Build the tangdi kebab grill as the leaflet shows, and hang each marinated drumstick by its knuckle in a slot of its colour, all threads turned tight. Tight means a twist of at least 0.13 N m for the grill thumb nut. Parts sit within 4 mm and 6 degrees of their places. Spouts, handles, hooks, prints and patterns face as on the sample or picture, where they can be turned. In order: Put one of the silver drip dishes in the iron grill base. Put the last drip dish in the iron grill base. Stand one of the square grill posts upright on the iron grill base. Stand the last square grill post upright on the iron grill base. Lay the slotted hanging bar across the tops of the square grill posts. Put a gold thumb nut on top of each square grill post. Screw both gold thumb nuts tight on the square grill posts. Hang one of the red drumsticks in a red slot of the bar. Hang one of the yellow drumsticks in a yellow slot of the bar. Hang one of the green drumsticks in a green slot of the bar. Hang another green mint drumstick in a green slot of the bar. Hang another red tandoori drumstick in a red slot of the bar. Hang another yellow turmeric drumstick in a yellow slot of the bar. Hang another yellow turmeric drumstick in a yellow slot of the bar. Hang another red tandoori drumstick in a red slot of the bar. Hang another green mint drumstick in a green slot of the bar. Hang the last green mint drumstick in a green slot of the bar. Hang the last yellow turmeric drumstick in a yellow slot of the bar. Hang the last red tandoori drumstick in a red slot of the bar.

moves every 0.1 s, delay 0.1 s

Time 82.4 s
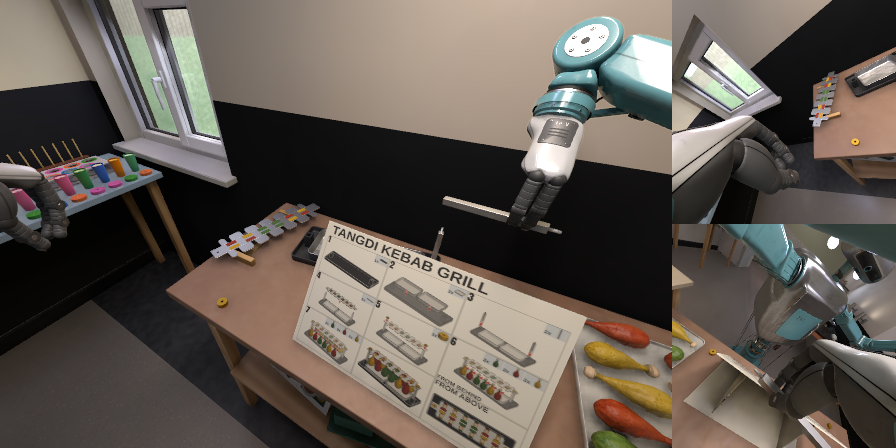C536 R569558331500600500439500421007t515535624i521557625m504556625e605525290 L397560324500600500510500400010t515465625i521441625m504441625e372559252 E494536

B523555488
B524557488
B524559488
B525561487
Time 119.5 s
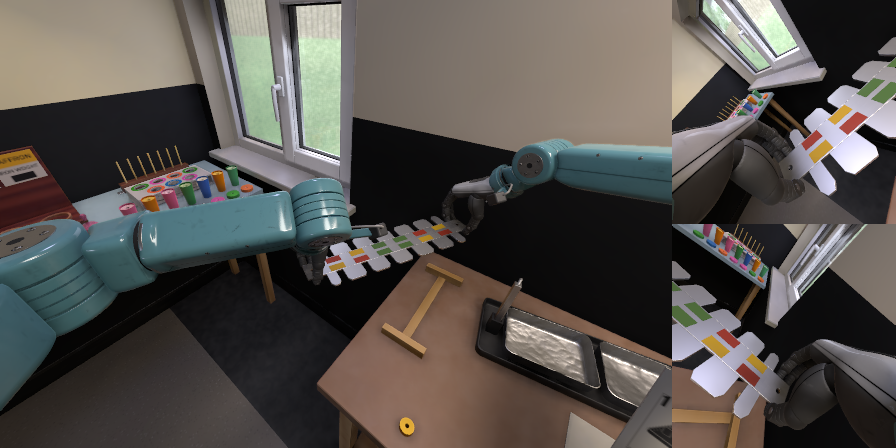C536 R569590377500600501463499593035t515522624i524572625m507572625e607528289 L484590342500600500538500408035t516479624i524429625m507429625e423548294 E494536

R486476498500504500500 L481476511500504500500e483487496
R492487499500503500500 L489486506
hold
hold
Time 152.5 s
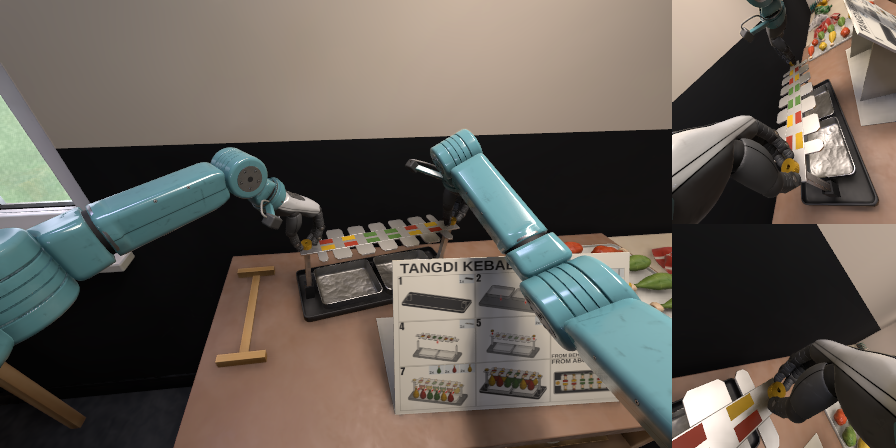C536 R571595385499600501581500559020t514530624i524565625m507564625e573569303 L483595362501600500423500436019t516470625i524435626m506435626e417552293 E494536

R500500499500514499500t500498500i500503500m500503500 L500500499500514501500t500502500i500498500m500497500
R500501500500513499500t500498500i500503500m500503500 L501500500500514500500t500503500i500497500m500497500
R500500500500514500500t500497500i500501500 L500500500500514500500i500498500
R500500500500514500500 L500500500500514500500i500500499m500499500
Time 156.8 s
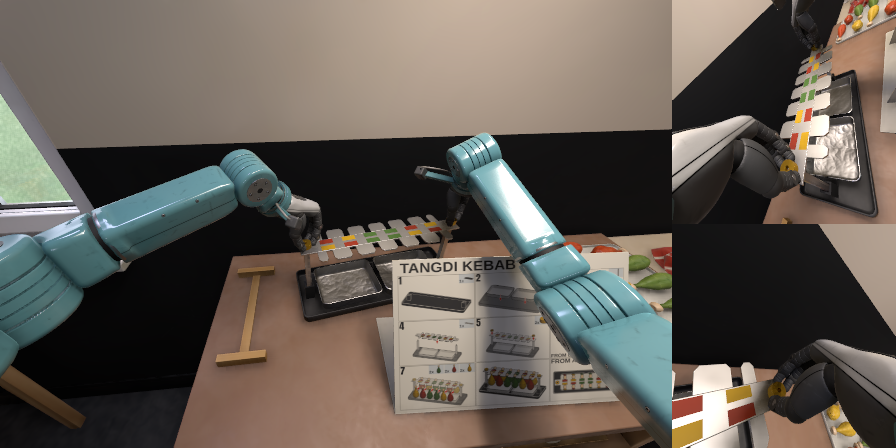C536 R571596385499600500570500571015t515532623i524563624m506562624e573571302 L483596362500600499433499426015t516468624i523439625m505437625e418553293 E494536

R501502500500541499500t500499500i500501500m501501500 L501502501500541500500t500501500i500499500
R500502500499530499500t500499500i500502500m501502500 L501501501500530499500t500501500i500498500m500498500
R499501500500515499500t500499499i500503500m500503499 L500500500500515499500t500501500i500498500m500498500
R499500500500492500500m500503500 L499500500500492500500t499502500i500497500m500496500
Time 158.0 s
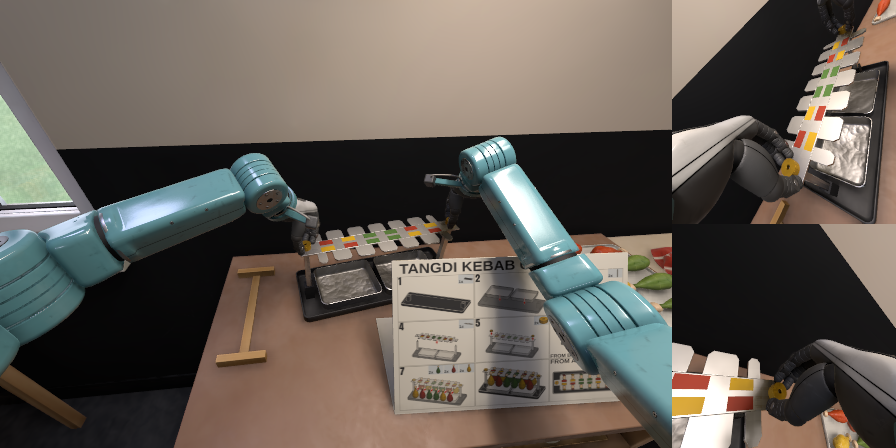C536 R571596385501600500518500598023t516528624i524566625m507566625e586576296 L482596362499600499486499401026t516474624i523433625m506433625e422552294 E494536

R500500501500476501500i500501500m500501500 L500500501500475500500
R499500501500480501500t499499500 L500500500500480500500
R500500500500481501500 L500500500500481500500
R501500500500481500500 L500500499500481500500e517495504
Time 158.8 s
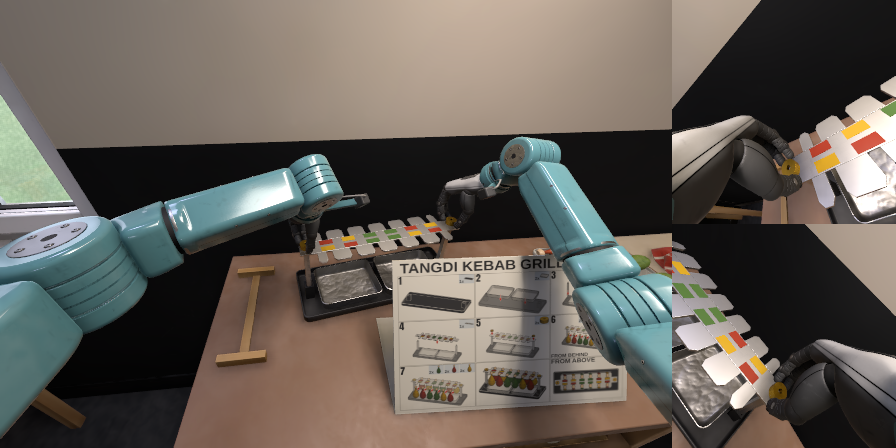C536 R571596385500600500439500579020t515529625i524564626m507564626e587566299 L483596362500600500566500425020t515471624i524436625m506436625e442549296 E494536

R499500500500487500500t499500500i500496500m500499500 Lt500501500m501500500
Rt500510497i499496499m499496498 Lt501493498i500503499m500504498
Rt501520493i498493497m499492496 L500501500500500500500t502482494i499506497m500508496
Rt503528489i497489495m499488494 Lt502479493i499507497m499509496
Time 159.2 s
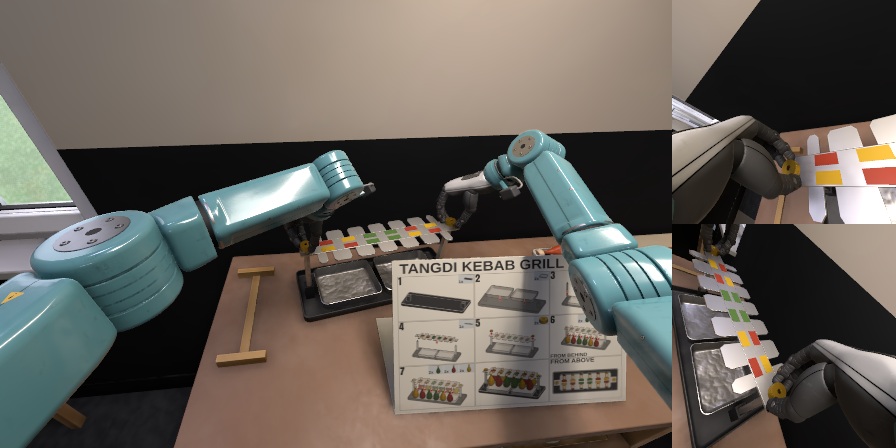C536 R571596385500600500430500571017t515530625i524562626m506562625e586563301 L483596362500600500573500432018t515470624i524438625m507437625e446549296 E494536

Rt503525490 L500500500t502483495m499508497
Rt503525491i498487496m500487495 Lt502483495m499509497
R500499500500509500500 L500500501500509500500t502483494i498508497
R501499500500528499500 L500500501500528500500t502482494m500509496e468498502
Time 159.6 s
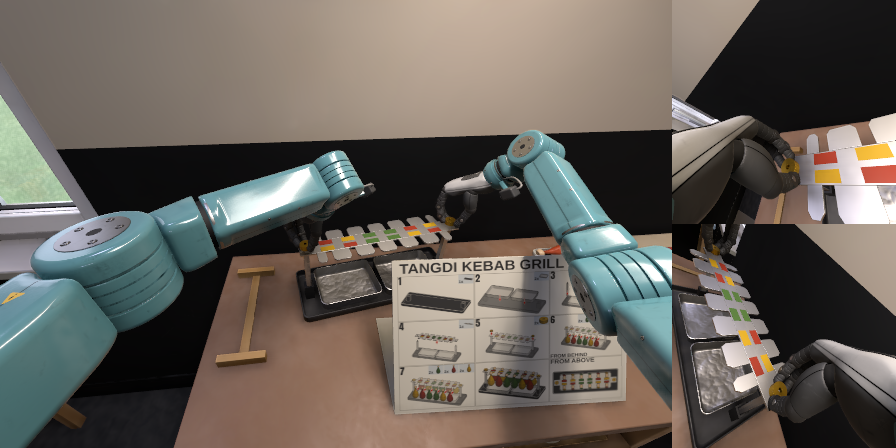C536 R571596385500600500431500572015t516532624i524563625m506562625e586564300 L483596362500600500573500431016t515468624i524438625m506437625e444549296 E494536

R500500500500543499500 L499500500500543500500i498509497m500509496
R499500499500551500500 L499500499500551500500t502480493i498510497m500510496
R499500500500555500500 L500500500499555499500t502478492i498511497m500511496
R499500500500557500500 L500500500499557499500t502476491i498512496m500511495e458502491
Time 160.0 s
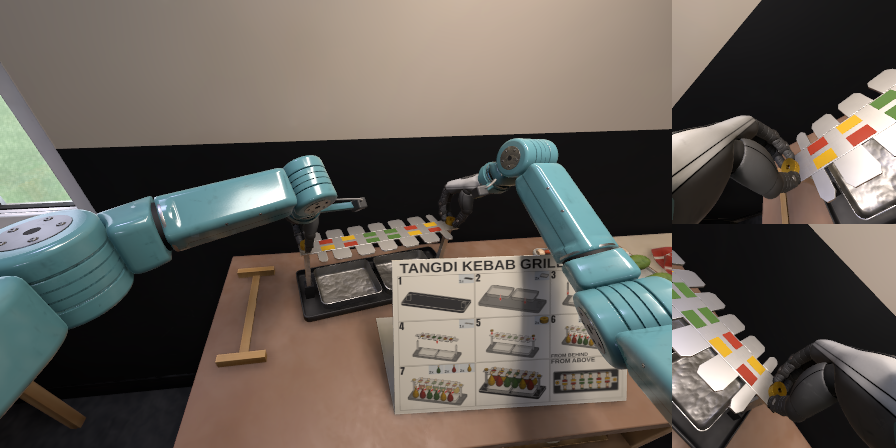C536 R571596384500600499485501599015t516532624i524562625m507562626e588574296 L483596362499600500519500402015t516468624i523437625m506438625e425549295 E494536

R500500501501556500500 L499500500500556499500t501476491
R500500501501552499500 L500500500501552499500e480500494
R500500500500548499500t502524491m499488494 L500500501500548499500t501477491
R500499500500545500500t501512496i499494498m499494497 L500499501500545500500t501489497i499505499m500505498
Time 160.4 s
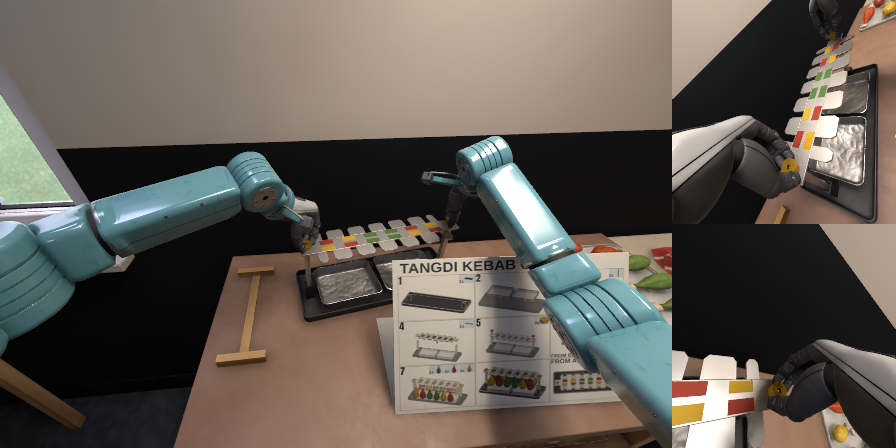C536 R571596385500600500558500581015t515532624i524562625m507562626e577573300 L483596361499600500446499416015t516468624i523438625m507438625e416550292 E494536

R500499500500544500500t500499500i500501500m500500501 L500499501500543500500t501500500i500499500m500500501
R500499500500541499500m500501500 L500500500500541500500t500501500i500499500m500499500
R499499499500529499500t500499500i500502500m500502500 L500500500501530499500t500501500i500498500m500498500
R499499499500514500500t501499500i500502500m500502499 L500500499501515499500t499502500i500498500m500498500
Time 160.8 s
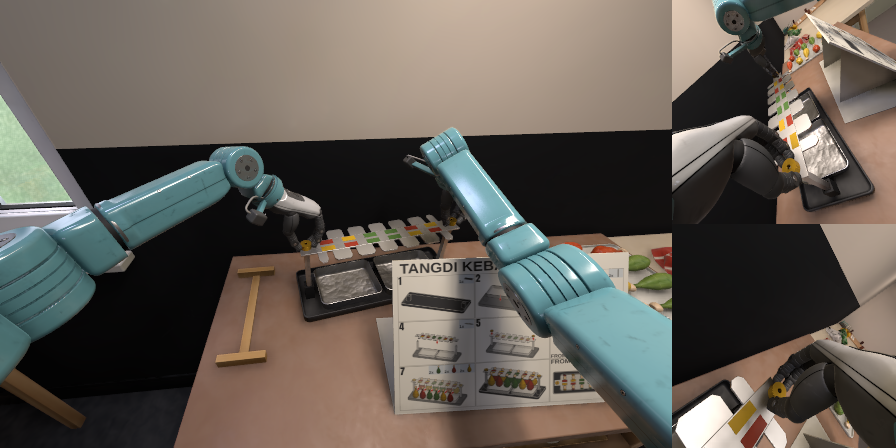C536 R571596385500600500594500534019t515529625i525564626m507563626e562562306 L483596362500600499408500461019t517470624i523436625m507437625e424552294 E494536

R500500500500491500500t501498500i500504500m500503500 L500500500500492501500t499503500i500497500m500496500
R501500501500471500500t500496500i500505500m500505500 L500500500500472501500
R501501500500461500500i499503500m500504500e539532485 L500500500500461500500i500499500e473491494
R500500499500457500500m500502500 L500500499500457500500
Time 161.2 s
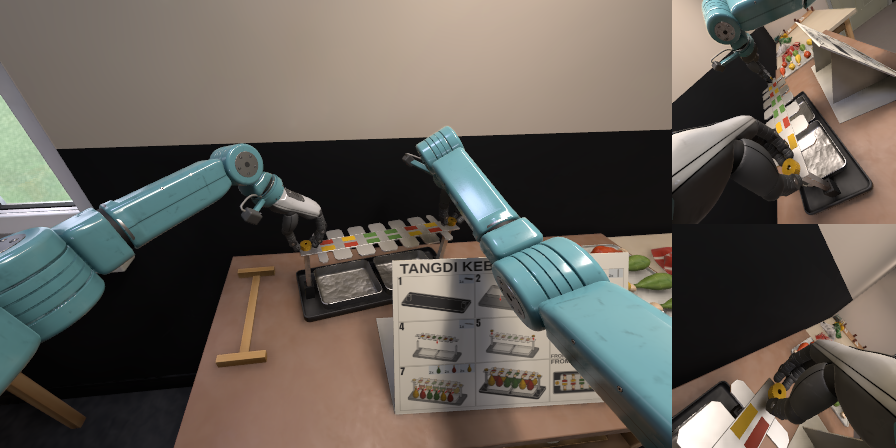C536 R571596385500600500586500552026t515527625i525568626m507567626e570569303 L482596362499600500417499444025t516473624i523433625m507433625e418551293 E494536

R500501499499456500500 L501500499500456500500t499501500m500499500e494501498
R501501500499453501500i500499500 L501499500500453499500i500499500e505511501
R500500501500449501500 L500500501500448499500
R500500500500445501500 L500499501501445500500
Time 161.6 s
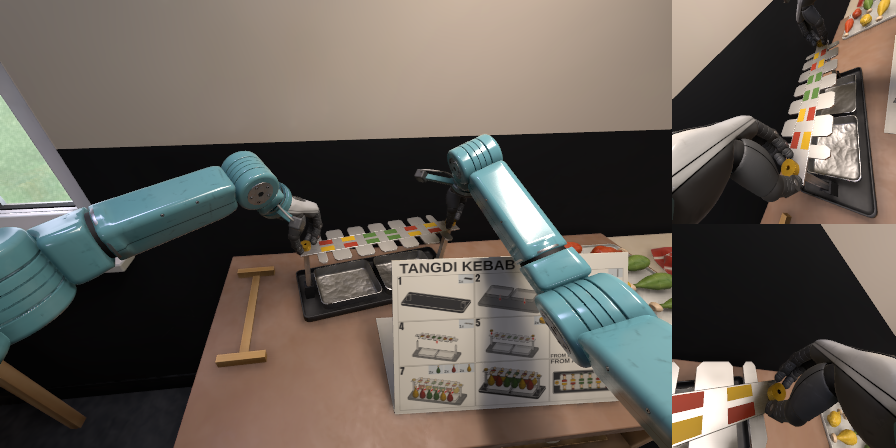C536 R571596385501600499527500596028t515525624i524568626m507568626e584575297 L482596361500600499477499403027t515474624i523433625m507432625e419552293 E494536

R501500500500443501500 L501499500501443501500
R501499500500444502500t500505500i500494500m500494500 L500500500500444501500t500495500i500504500m500505500
R500499501500448502500 L500500500500448500500e552495506
R500499501500454501500t500505500i500494500m500494499 L500501500500453500500t500495500i500504500m500505500e551488502
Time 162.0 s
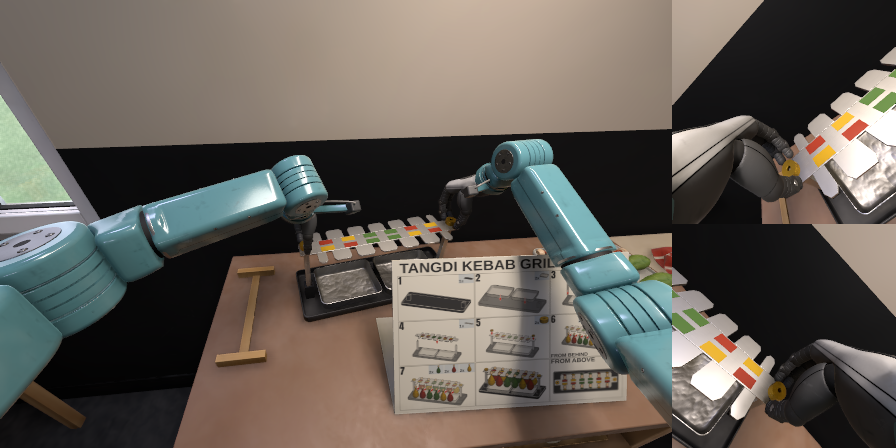C536 R571596384501600499459501591023t515527624i524565626m507566626e589569297 L482596362500600500544500410023t515472624i524434625m507434625e436551296 E494536

R499499500500470501500t500502500i500498500m500493500 L500500499500469501500t500498500i500504500m500506500
Rt500500499 Lt500499500i501500500m500501500
Rt500505499i499496499m500498499 Lt501490497i500503499m499504498
R500500500500500499500t501516495i499491497m499496496 Lt502480493i499507497m499508495
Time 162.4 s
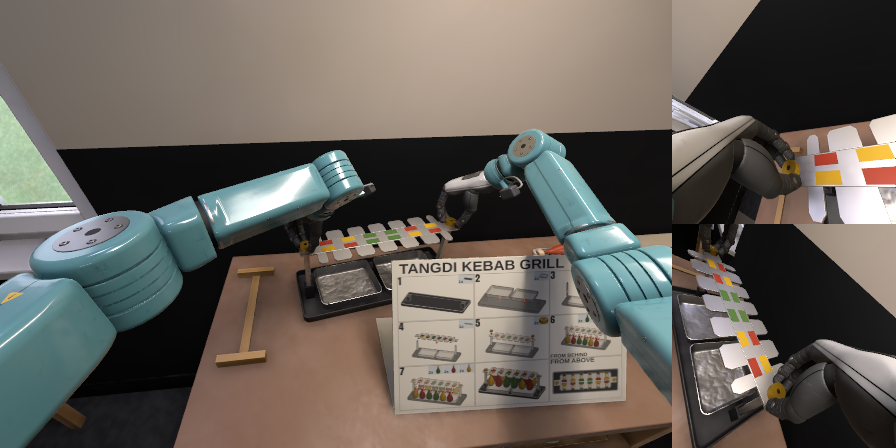C536 R571596385499600500430500571019t516527625i524563626m507560627e586563301 L482596362500600500573500432020t515471625i524437625m507437626e446549296 E494536

Rt501522494i498490497m499493496 L500500500t503473490i498512496m499512494
Rt501520494 Lt503476491
Ri498490497m500492497 Lt502477491m500512495
R500500500500509500500t502519494i498488496 L500500501500508500500
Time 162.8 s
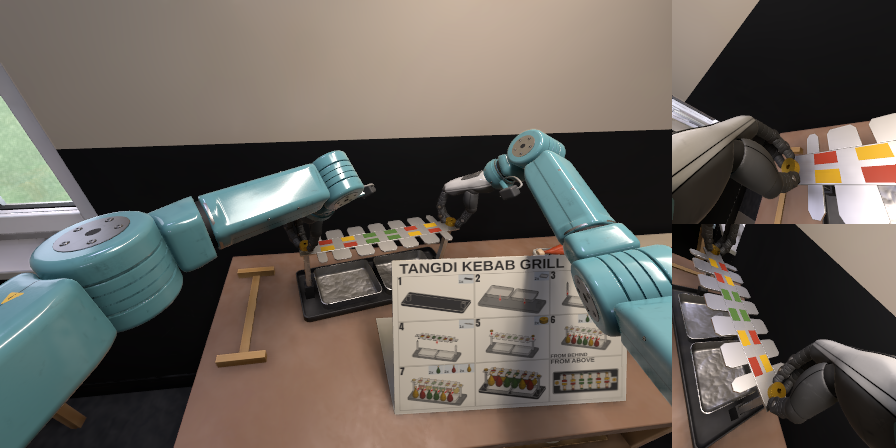C536 R571596385500600499430501571016t515530624i524562626m506561625e586563301 L482596361500600500573500432015t515468624i524438625m506437625e445549296 E494536

R500500500500527500500 L500500501500527500500
R500500500500543499500t503520493m499491496 L499499500500543500500e451499499
R499500500500552499500t503522493i498488496 L499500499499552499500
R499500500501555500500t504524491i498487495m499489495 L499500500499555499500
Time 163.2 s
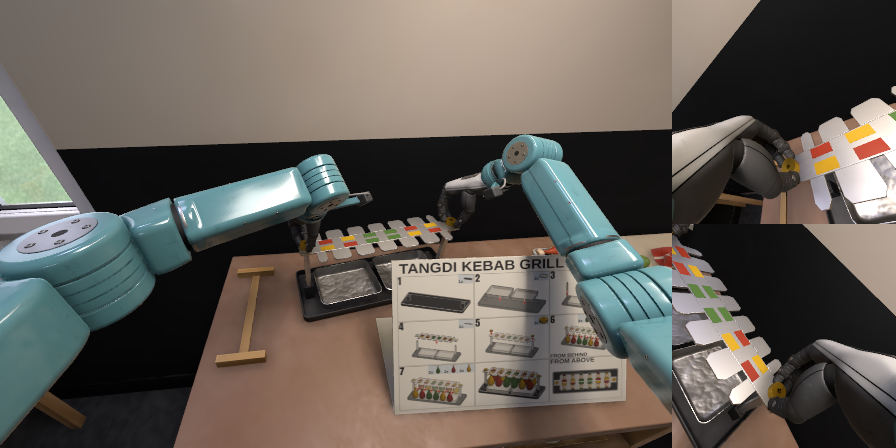C536 R571596385501600499466501594016t514530624i524562626m506561625e589572296 L482596362499600500538500408015t516467624i524437625m507437625e429549296 E494536

R500500500501557500500t504525491i498486495 L500500500500557499500e457502491
R500500500500556500500 L500500500500556499500
R500499501500552500500 L500499500500552499500e481501494
R500499500500548500500t504524491 L500499501500548499500t501479492
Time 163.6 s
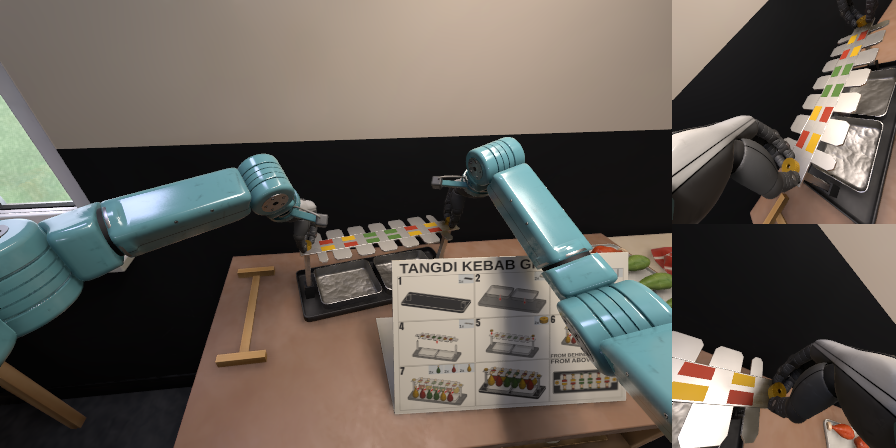C536 R571596385500600499551501586015t514531624i525561625m506561625e581574299 L483596361500600499453499412015t516467624i524437625m507437625e416550292 E494536

R500499500500545499500t502512497i498494498m500495498 L500499501500545499500t500489497i499505499m500506498
R500499500500544499500t500499500i500501500m500500501 L500499500501543500500t500501500i500499500m500500501
R500499500500541499500m500501500 L500500500501541500500m500499500
R500499499500529499500t500499500i500502500m500502500 L500500500500530500500t500501500i500498500m500498500
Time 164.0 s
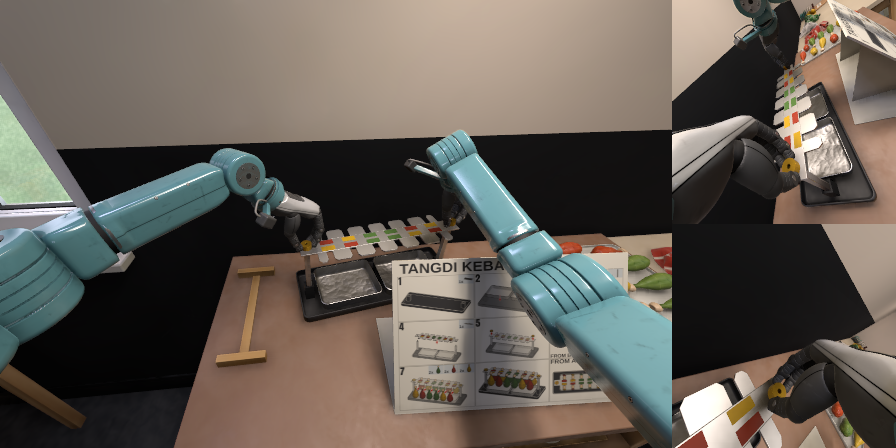C536 R571596385500600500589500546018t514529624i525562626m506562626e565564305 L482596362500600500414500449018t516469624i524436625m507436626e422553294 E494536

R500500499500514500500t501499500i500502500m500502499 L501500500500515500500t500501500i500498500m500498499
R500500500500492500500t501497500i500503500m500503500 L500499500500492501500t500502500i500497500m500496500
R500500500500472500500t501496500i500505500m500505500 L500500500500473501500i500498500
R501501499500462500500t501498500i499504500m500504500 L500500500501462500500t500502499i500499500m500498500e472492494
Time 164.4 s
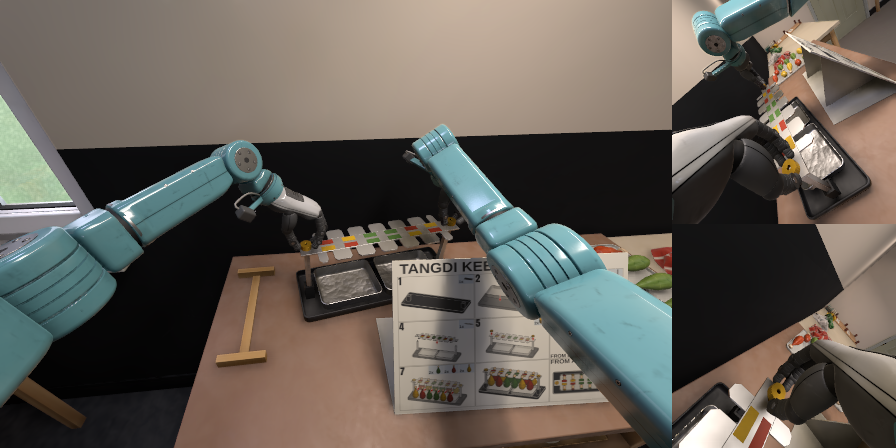C536 R571596385500600500589500545024t515526625i525566626m506565626e567566305 L482596362499600499413499451024t516472624i524433625m507433625e421553294 E494536

R501500500500458500500 L500500499501459500500e480494495
R500500500500456501500 L500500499500457499500t500501500e492502498
R500500500499454501500 L500500500500453499500
R501501500499450501500 L501500500500448500500
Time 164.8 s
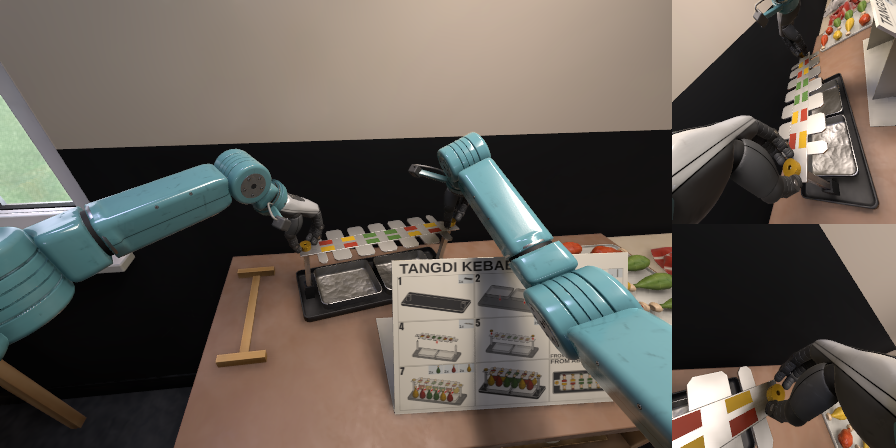C536 R571596385500600500554500584028t515525624i524568626m506568625e581575298 L482596362500600500450499414026t516473624i524433625m507432625e417552292 E494536

R501500501500446501500 L501499501500445500500t499501500i499499500
R501500500500443501500 L501500501500443500500
R500500500500444501500t500506500i500495500m500495500 L500500501500444500500t499497500i500504500m500504500
R500499501500448502500i500494500 L500500500500448500500m500505500e549496505
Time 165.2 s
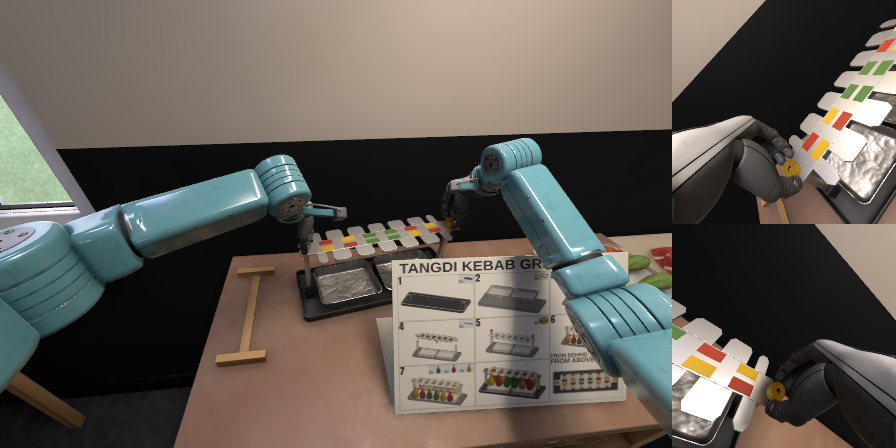C536 R571596384501600499479501598027t515525624i524568626m506568625e589572296 L482596362500600499525499403027t515474624i524432625m507432625e431551296 E494536

R500500501500453501500t500506500i500494500m500495500 L500500499500452501500m500505500e551490502
R499499500500468501500t500501500i500498500m500495500 L500500499500467501500t500497500i500505500m500505500
R499500500500486500500m500495500 L500500499t501501500i500505500m500505500
Rt500500499m500497499 Li500505500m500500499
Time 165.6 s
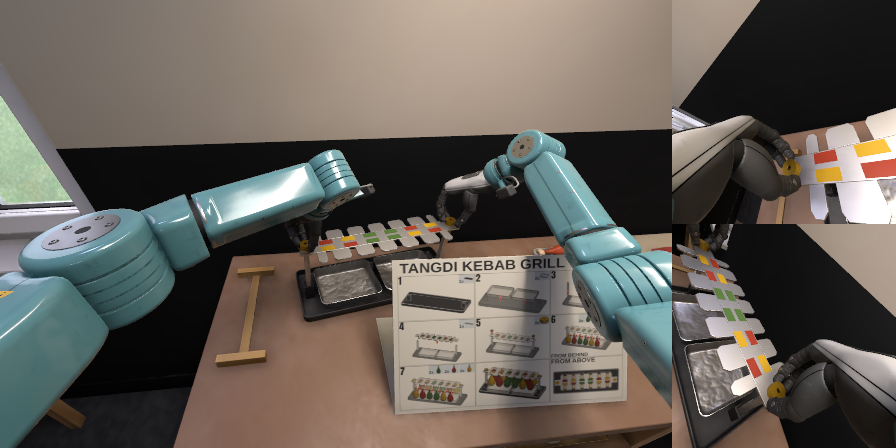C536 R571596385500600499430500572019t515529625i524564626m506562626e586562301 L482596361500600500573500432019t514472624i524438625m507438626e445548296 E494536

Rt500511497i499493498m500497498 L499500500500500500500t502492498i499502499m499503498
Rt501520494i499490497m500494497 Lt502480495i498505498m499507497
R501500500500508500500t501520494i499490497m500494497 L501500500500507500500m499508497e491497500
R501500500500526500500t502519494i498489497m500493497 L500500500500526500500t501484495i499507497
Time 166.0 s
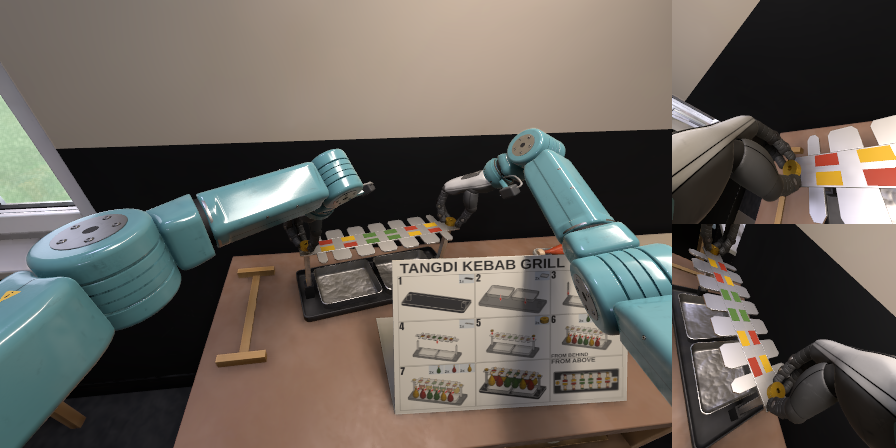C536 R571596385500600499433501574015t514531624i525563626m506560625e586564300 L482596362500600500571500430016t515469624i524438626m506439625e444548296 E494536

R500500499500542500500t503519494i498489496m500492496 L499500500500542500500t501484495i499509497
R499500499500551499500t504520493i497488496 L499500500500551500500t501483494i498510496m500509496e448500496
R499500500501555499500t504523492i498487496m499491496 L500500500499555500500t502480493i498511496m500510495
R500499500501556500500t504526490i497486495m499490495 L500500500499557499500t502478492i498512496m500511495
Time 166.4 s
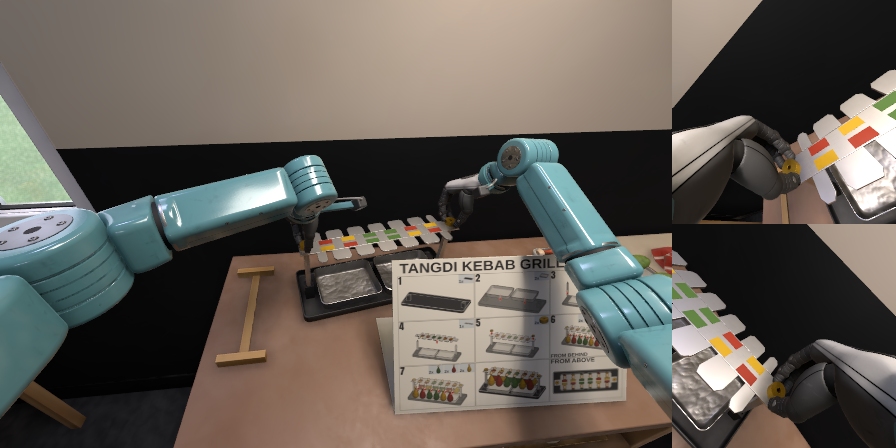C536 R571596385501600499484501599015t514531624i524562626m507560625e589574296 L482596362499600500521500402016t515469624i524438625m506439625e425548295 E494536

R500499500501556500500 L500500500500556499500t502477492
R499499501500553500500t505525490 L500500500500552499500m500511495e480502494
R499499501500549500500 L500500501500548499500
R500499500500545500500t502513496i499492498m500495498 L500500501500545499500t501488496i498506498m500506497
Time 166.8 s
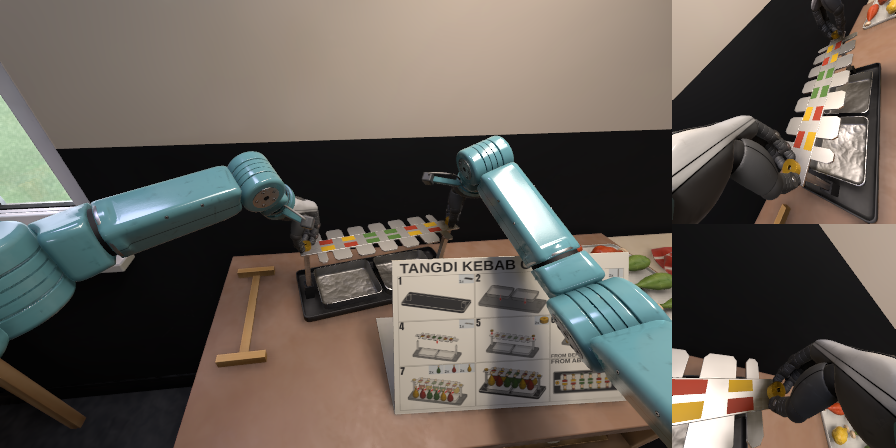C536 R571596385500600500557500582014t514532624i524563626m506560625e577573300 L482596361499600499447499415015t515469624i525439625m506439625e416549292 E494536

R500499500500543499500t499500500i500499500m500500501 L500500500500544499500t501500500i500499500m499500500
R500499500499542499500t500499500i500501500m500501500 L500500500500542500500t500501500m499499500
R499499500499531499500t500499500i500502500m500502500 L500500500501531500500t500501500i500498500m500498500
R499500499500516499500t501499500i500503500m500502499 L500500500501517500500t499501500i500498500m500498500
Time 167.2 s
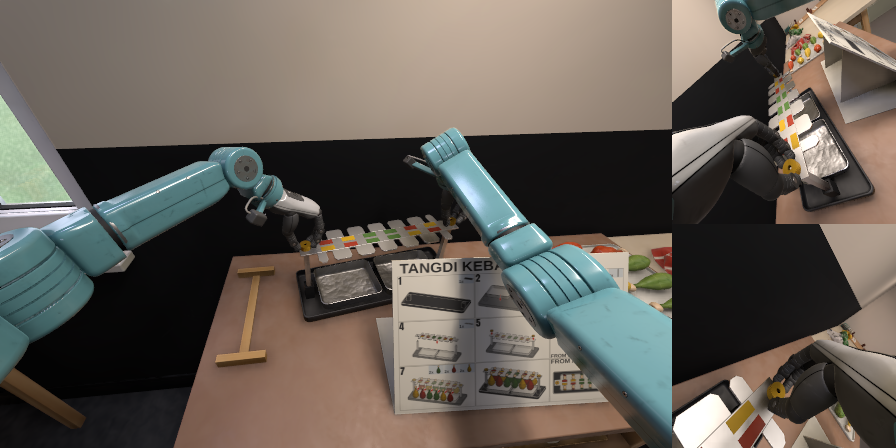C536 R571596385500600499595500532019t513529624i524564626m506562625e562561306 L482596362500600500407500463019t516472624i525437625m506438625e424552294 E494536

R500500500500494500500t501498500i500503500m500502500 L500500500500495500500t499502500i500497500m500497500
R500500500500474500500t501496500i500504500m500505500 L500500500500474501500t499503500i500497500m500496500e478495495
R501501500500463500500i500502499m500505500 L500500500500462500500i500498500m500498500
R500501499500458501500t501498500e540526484 L500500499500459500500t500501500i500498500m500498500
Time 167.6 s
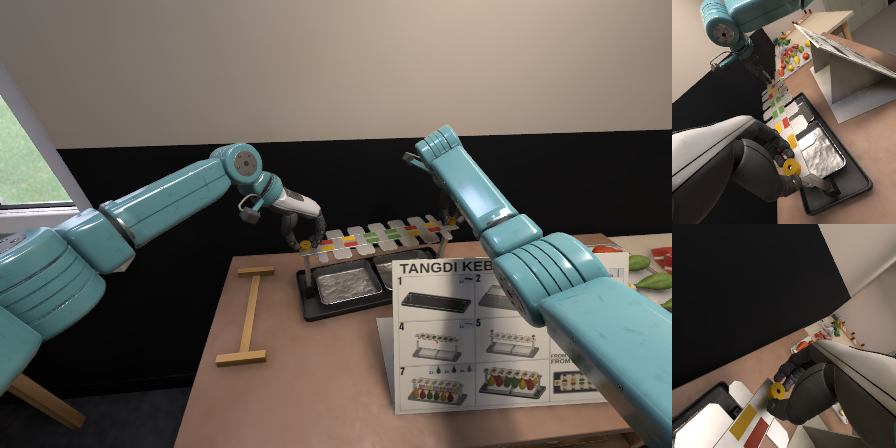C536 R571596385500600500587500550025t514527624i524568626m506565625e570569303 L482596362499600500416499446025t515474624i525434625m506434625e418551293 E494536

R500500500499456501500 L501501499500457500500m500498500e492499498
R500500500499454501500 L501500500500454500500i499499500e502508500
R500500500500450501500 L501499500500449499500
R501500500500446501500 L500499501501446500500
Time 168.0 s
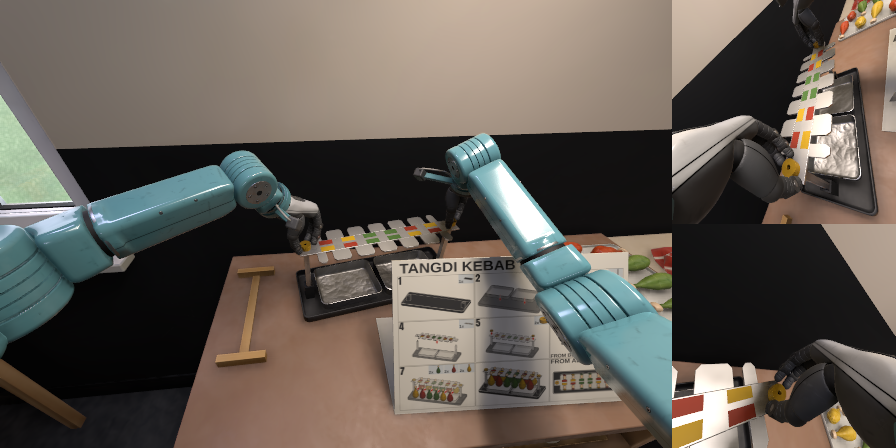C536 R570596385501600499540501592028t515525624i524568625m506568625e584574297 L482596361500600499464499407027t515474624i524433625m506432625e418551293 E494536

R501500500500444501500 L501499501501443500500
R501500501500444502500t500504500i500497500m500496500 L500500501500443500500t500496500i500504500m500503500
R500500501500448502500t500505500i500496500m500495500 L500500500500447501500t500495500i500505500m500504500
R500499501500452501500t500505500i500496500 L500501499500452501500e552490503
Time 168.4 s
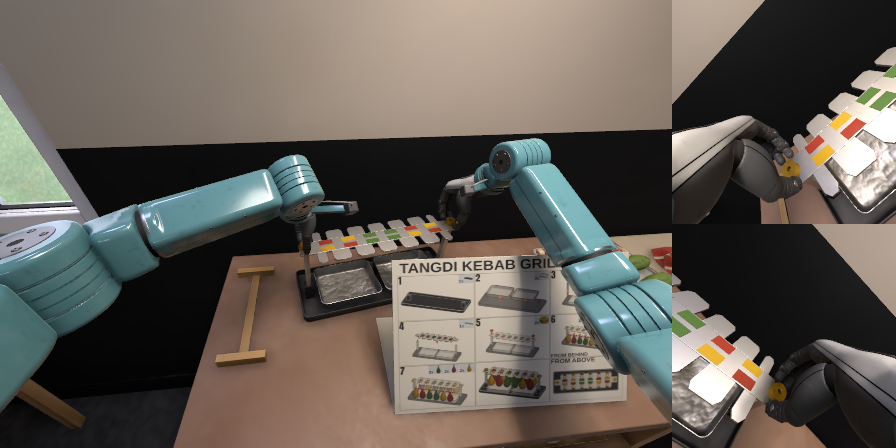C536 R571596385500600499462501593025t515527624i524567625m506566625e589569297 L482596362501600500542500409024t515473624i524434625m506433625e435551296 E494536

R499499500500466500500t500505500i500496500m500495500 L500501499500466501500t500501500i500505500m500504500
R499499500501484500500t500499500i500496500m500495500 L499499500500484500500i500501500m500504500
Rt500501500i499500500m500499500 Lm500504500
R500500500500500500500t501512497i499496499m500496498 Li500498500m500504500
